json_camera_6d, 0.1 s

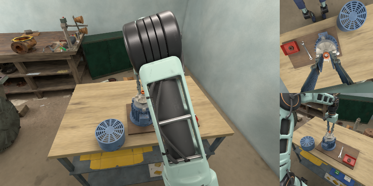R 18 -17 739, 1 77 64, -99 7 -8, 26. Base. Head -7 40. Camera 709, 0 -76 -65
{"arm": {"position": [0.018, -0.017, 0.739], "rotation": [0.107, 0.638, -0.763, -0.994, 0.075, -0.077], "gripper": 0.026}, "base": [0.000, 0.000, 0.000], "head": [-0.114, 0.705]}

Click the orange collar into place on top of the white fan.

{"arm": {"position": [0.018, -0.007, 0.748], "rotation": [0.106, 0.638, -0.762, -0.994, 0.074, -0.076], "gripper": 0.000}, "base": [0.000, 0.000, 0.000], "head": [-0.113, 0.704]}
